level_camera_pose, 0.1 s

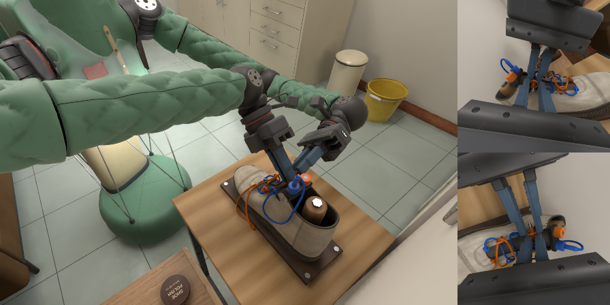R 110 425 325, 45 66 -60, 38 -75 -54, 8. L 134 426 341, -70 13 -70, -39 75 53, 17. Camera 582, -3 73 68, 100 4 0
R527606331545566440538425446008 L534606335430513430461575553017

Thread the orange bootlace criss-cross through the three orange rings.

R527606331545566440538425446000 L534606335430514430461575553000
